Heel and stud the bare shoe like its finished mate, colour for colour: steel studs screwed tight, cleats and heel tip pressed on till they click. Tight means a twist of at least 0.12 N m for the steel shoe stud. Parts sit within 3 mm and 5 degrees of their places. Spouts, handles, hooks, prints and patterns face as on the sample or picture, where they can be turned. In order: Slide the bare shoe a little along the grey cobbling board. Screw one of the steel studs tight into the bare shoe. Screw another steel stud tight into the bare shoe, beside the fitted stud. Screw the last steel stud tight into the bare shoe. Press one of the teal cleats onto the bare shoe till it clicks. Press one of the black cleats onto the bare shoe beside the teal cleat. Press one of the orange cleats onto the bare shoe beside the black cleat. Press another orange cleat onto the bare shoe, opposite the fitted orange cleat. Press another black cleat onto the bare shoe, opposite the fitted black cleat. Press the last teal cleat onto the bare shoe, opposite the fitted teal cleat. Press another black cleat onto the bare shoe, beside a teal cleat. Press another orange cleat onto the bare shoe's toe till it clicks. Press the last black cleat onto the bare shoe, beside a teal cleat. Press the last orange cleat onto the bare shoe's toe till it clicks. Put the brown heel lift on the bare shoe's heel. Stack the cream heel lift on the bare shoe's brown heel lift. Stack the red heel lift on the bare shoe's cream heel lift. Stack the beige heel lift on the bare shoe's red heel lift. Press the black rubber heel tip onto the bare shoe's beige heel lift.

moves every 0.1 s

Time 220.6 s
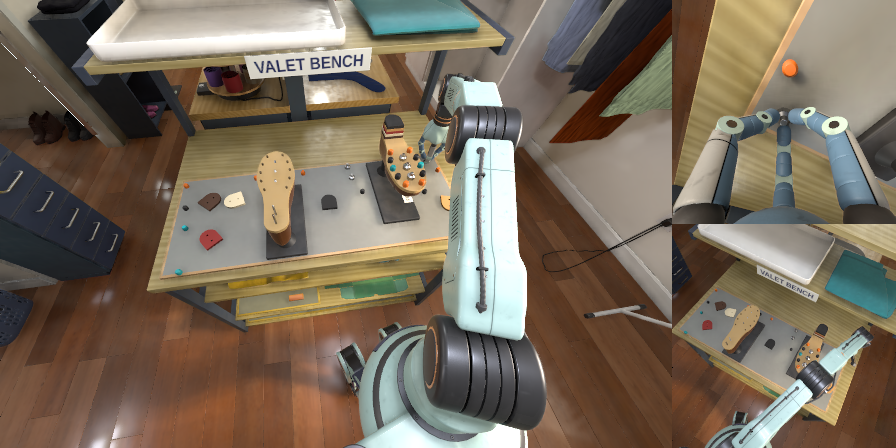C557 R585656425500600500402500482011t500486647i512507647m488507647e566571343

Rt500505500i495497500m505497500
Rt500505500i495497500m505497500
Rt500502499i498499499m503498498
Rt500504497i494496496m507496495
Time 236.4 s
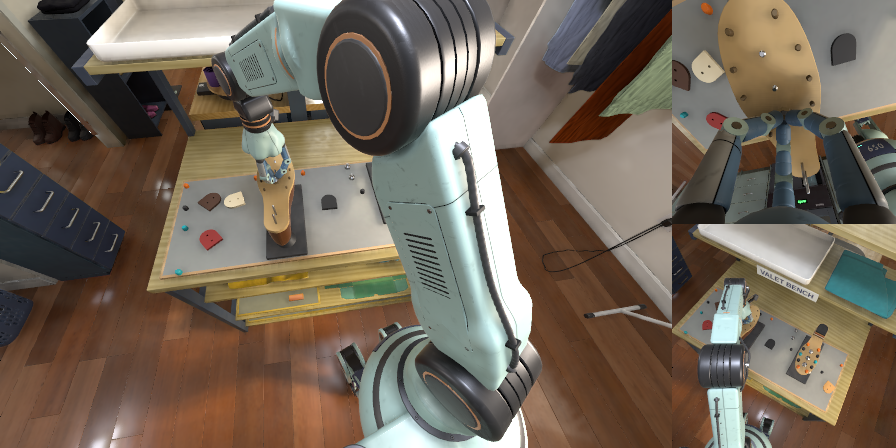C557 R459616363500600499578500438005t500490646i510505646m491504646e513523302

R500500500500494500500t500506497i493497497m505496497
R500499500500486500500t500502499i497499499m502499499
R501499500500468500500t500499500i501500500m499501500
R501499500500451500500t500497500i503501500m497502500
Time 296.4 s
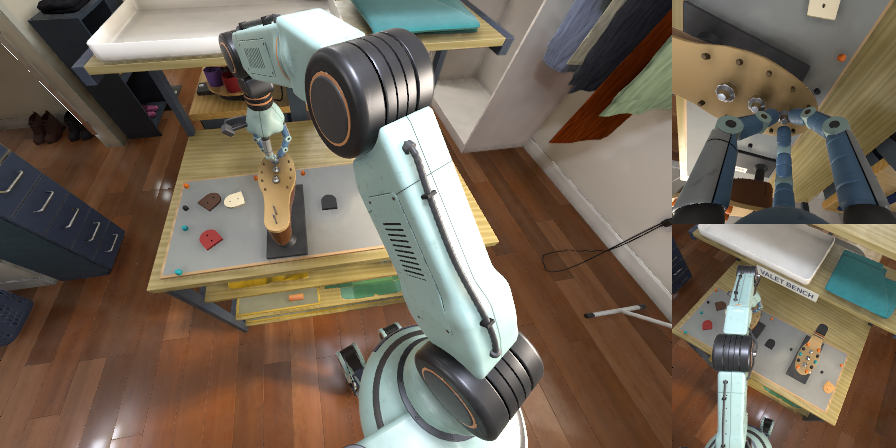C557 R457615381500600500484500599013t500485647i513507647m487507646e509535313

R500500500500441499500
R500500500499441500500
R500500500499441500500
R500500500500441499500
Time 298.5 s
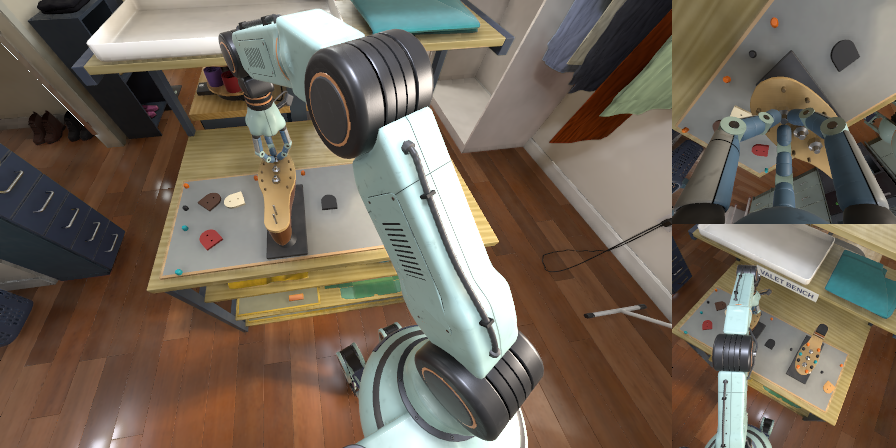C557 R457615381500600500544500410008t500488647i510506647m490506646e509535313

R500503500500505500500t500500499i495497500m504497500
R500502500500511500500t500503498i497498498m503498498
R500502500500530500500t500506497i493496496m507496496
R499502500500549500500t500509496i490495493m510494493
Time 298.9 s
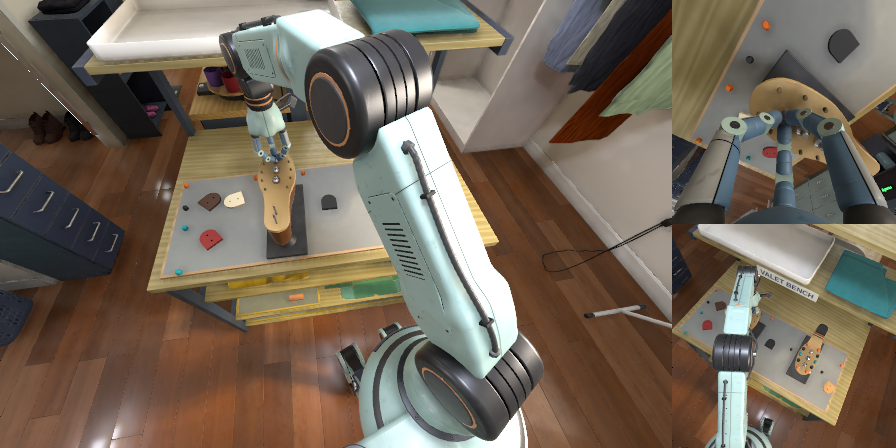C557 R457615381500600500523500403006t500489646i510505647m491506647e509535313

R500502500500558500500t500506498i492497496m506495496
R500502500500560501500i492498496m505495497
R500502500500560501500
R500502500500560500500
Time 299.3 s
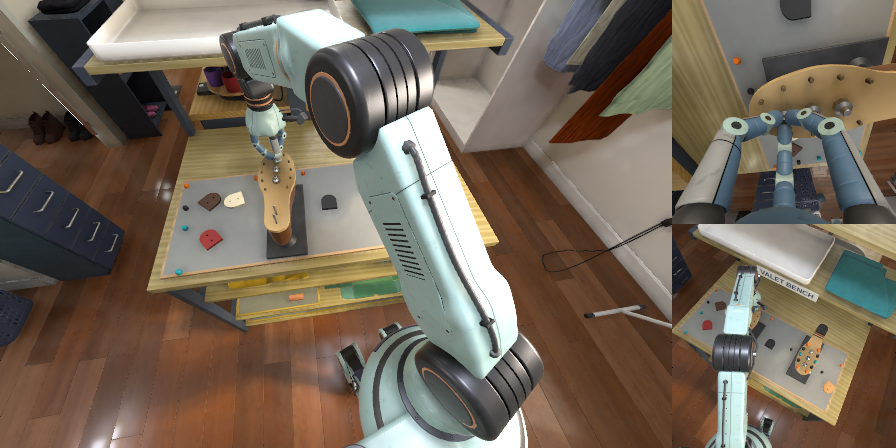C557 R457615381499600500439500421005t500490647i509505646m491506646e509535313

R500502500500560500500
R500502500500560500500
R500502500500560500500
R500502500500560501500
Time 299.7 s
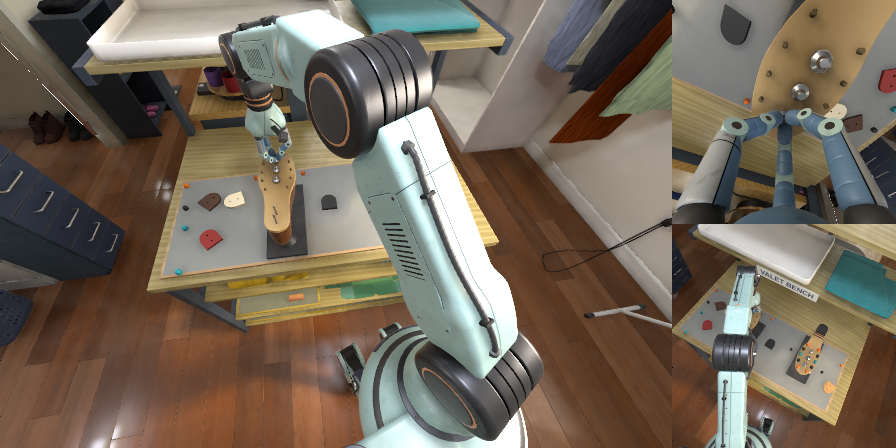C557 R457615381500600500400500498005t500490647i509505646m491506646e509535313

R500502500500560501500m505494496
R500502500500560500500
R500502500500560500500
R500502500500560501500t500506497i490497495m507493495
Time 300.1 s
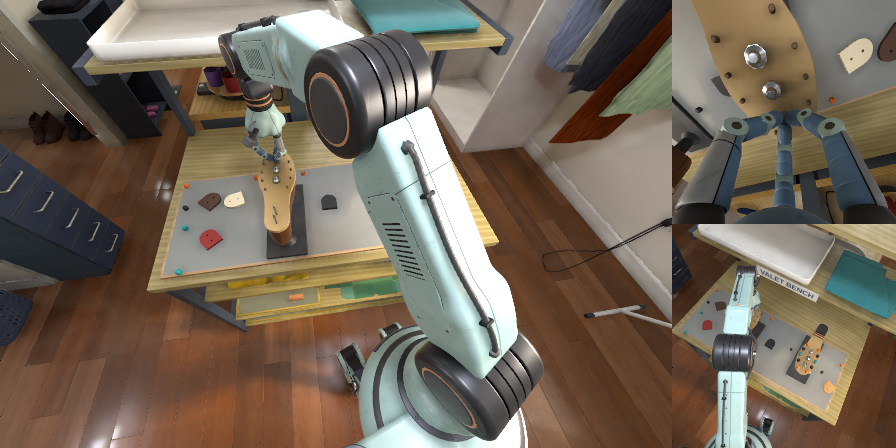C557 R457615381500600500436500577005t500490647i509505646m491506646e509535313

R500501500500561501500t500507497m508492495
R500501500500560500500t500508496i489496494
R500502500500560500500
R500501500500559501500
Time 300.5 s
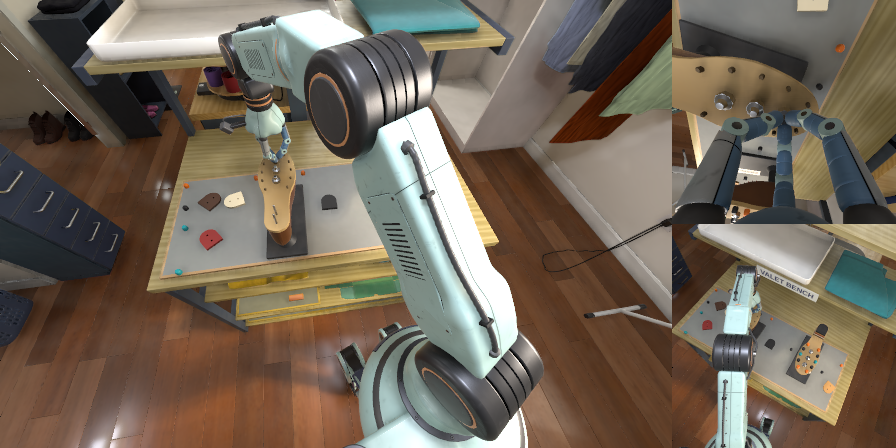C557 R457615381500600500521500598004t500490646i509505646m491506646e509535313

R500501500500560501500
R500501500500560500500
R500501500500560500500
R500501500500559501500
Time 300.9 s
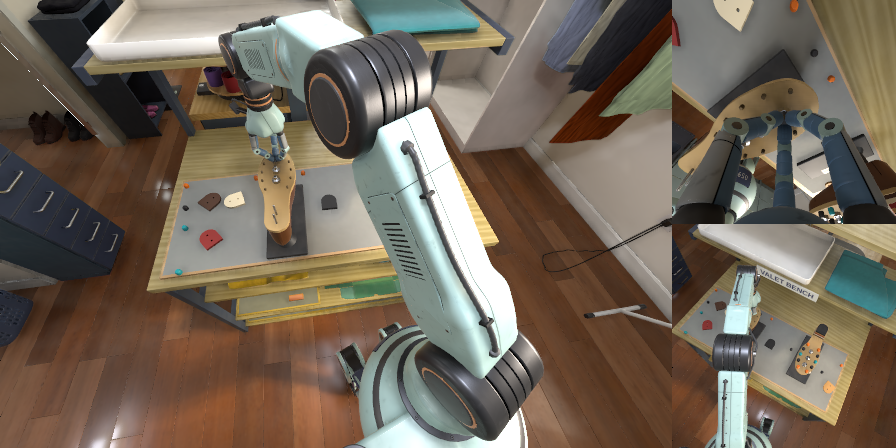C557 R457615381500600500590500544004t500490646i509505646m491506646e509535313

R500501500500559501500
R500501500500559500500
R500501500500560500500
R500501500500555500500
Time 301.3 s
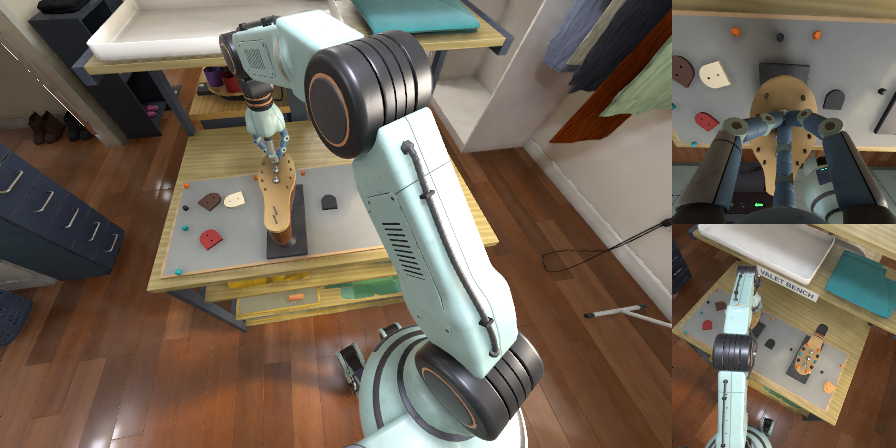C557 R457615381500600500590500456004t500490646i509505646m491506646e509535313

R500501500500534500500
hold
R500501500500502500500
hold
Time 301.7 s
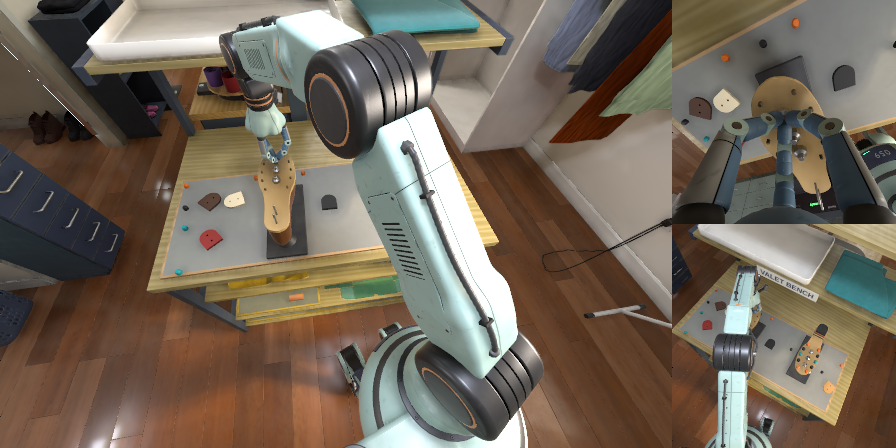C557 R457615381500600500573500431004t500490646i509505646m491506646e509535313

Rt500507496m508491494
R500501500500498500500t500505497i492497496m506493496
R500500500500494500500t500502499i497499499m502498499
R500499500500487500500t500499500i501501500m499501500
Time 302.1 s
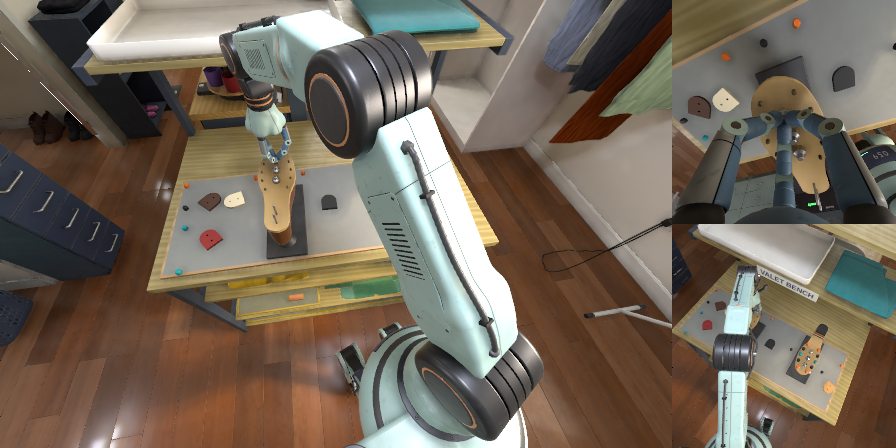C557 R457615381500600500575500434005t500489646i509505646m491505646e509535313

R500499500500469500500t500497500i503502500m497502500
R500499500500451500500t500497500
R500500500500443500500
R500500500500440500500
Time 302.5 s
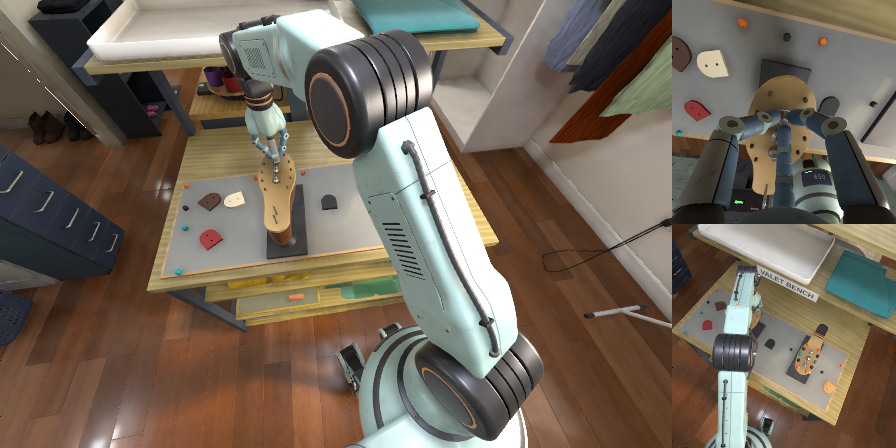C557 R457615381500600500600500493011t500486646i512507646m488507646e509535313

R500500500500441500500t500499500i501500500m499500500
R500500500500441500500
R500500500500440499500i501500500
R500500500500440499500
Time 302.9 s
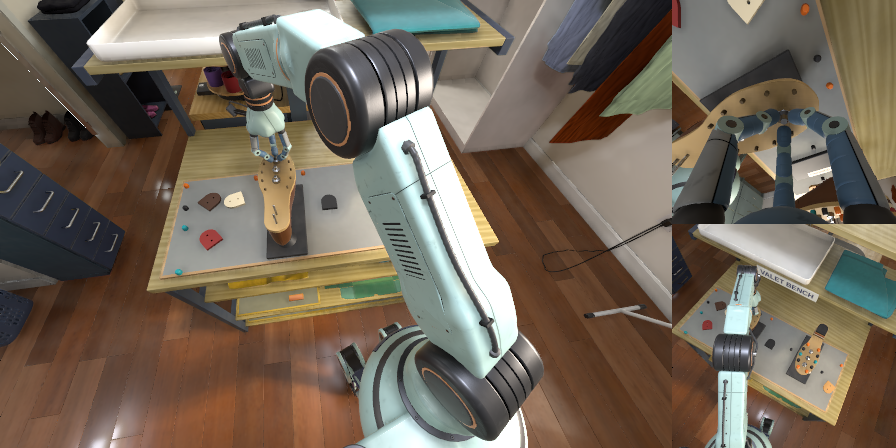C557 R457615381500600500568500574013t500485646i512507646m488507646e509535313

R500500500500441500500
R500500500500441500500
R500500500500440500500
R500500500500441499500
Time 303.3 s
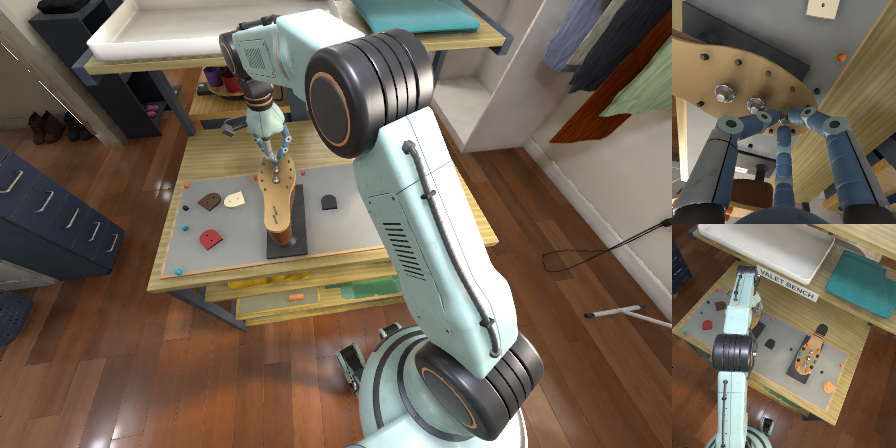C557 R457615381500600500485500599013t500485646i513507646m488507646e509535313

R500500500500440499500
R500500500499441499500
R500500500499441500500
R500500500500440500500
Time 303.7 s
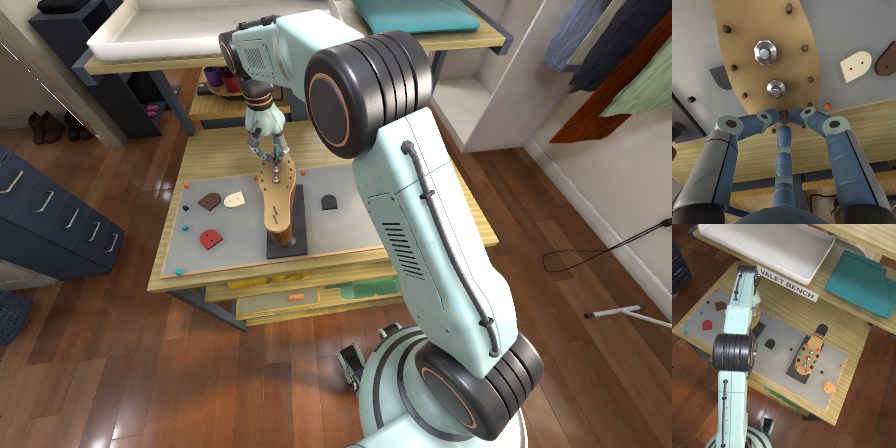C557 R457615381500600500413500550013t500485646i513507646m488507646e509535313

R500500500500441500500
R500500500500441499500
R500500500500440499500
R500500500500441500500
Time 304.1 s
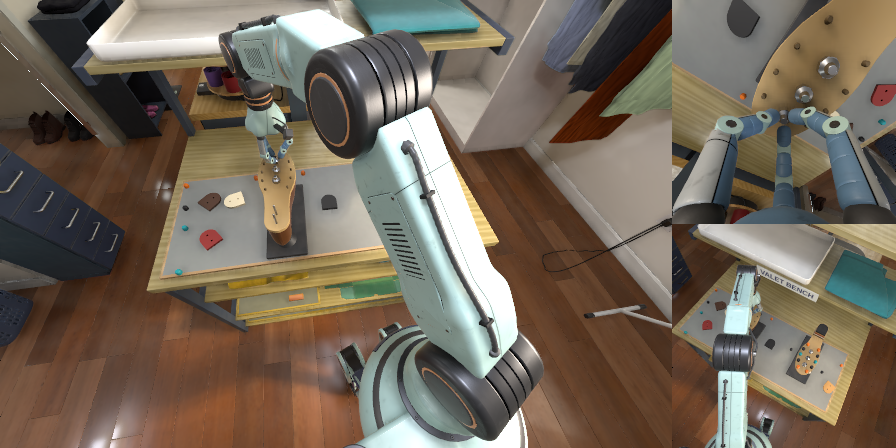C557 R457615381500600500407500462013t500485646i513507646m488507646e509535313

R500500500500441500500
R500500500500440500500
R500500500500441500500
R500500500500441499500
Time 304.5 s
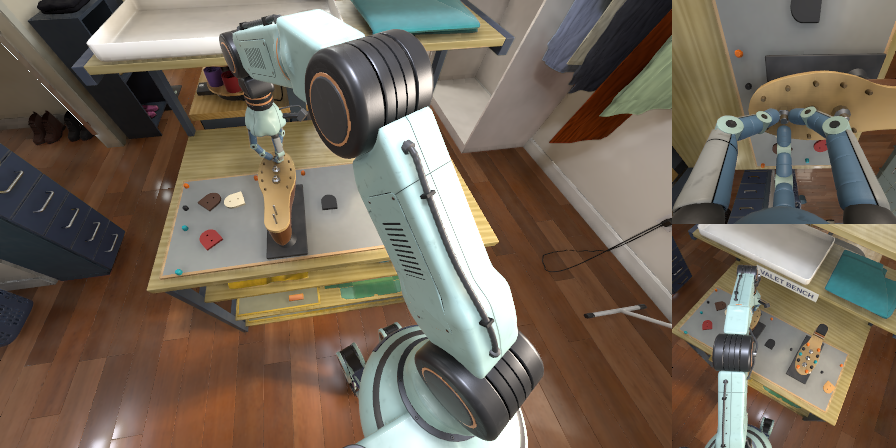C557 R457615381500600500471500404013t500485646i513507646m488507646e509535313

R500500500500441499500
R500500500500445500500
R500500500500465500500
hold
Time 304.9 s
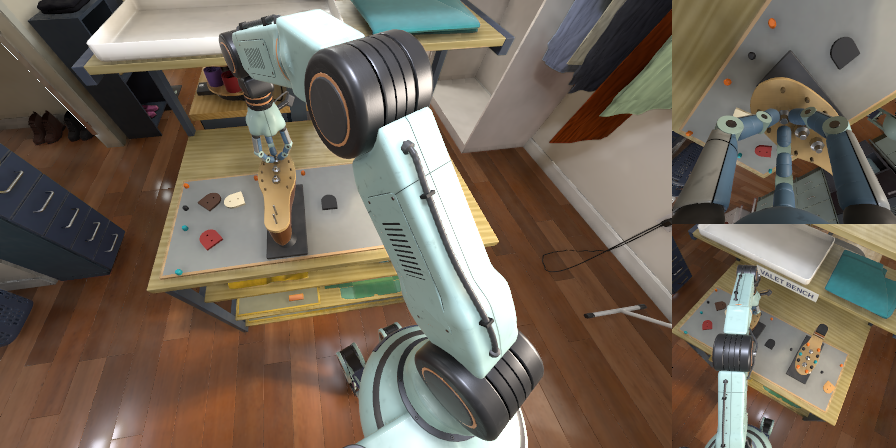C557 R457615381500600500543500410013t500485646i513507646m488507646e509535313

R500500500500498500500
hold
hold
R500502500500502500500t500505500i496498500m504498500
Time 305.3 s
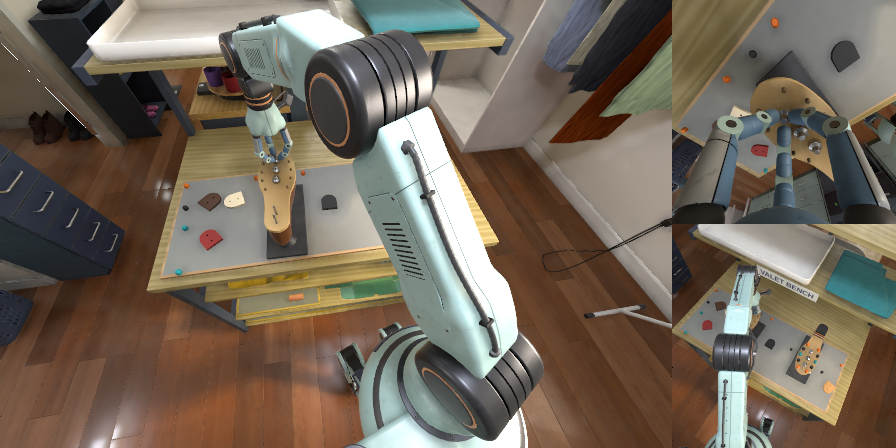C557 R457615381500600500545500411013t500485646i513507646m488507646e509535313

R500503500500503500500
R500503500500505500500t500505500i496498500
R500501500500511500500t500501500i499500500m500499500
R500501500500530500500t500503498i495497497m504497497
